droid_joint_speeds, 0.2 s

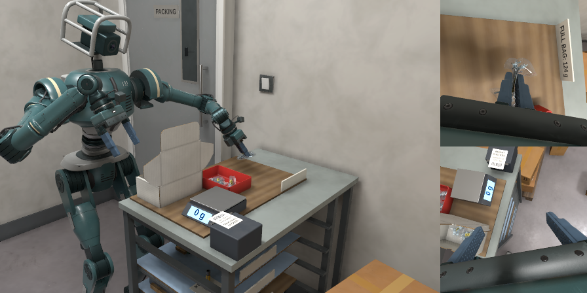R joints 69 44 -40 109 -109 101 23, 511 -197 293, 45 23 -86, 47 -88 1, 110. L joints 37 66 -43 113 -142 89 112, 480 420 100, 41 39 -83, 90 -32 30, 7. Torso joints 422. Base. Camera 1453 -785 664, -65 69 -32, 73 69 2

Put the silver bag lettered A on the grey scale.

[-0.01, 0.01, 0.00, 0.01, -0.01, -0.01, 0.00, 0.00, 0.30, -0.33, -0.16, -0.11, -0.34, -0.14, -0.47, 0.94, 0.005, 0.000, 0.000, 0.00]
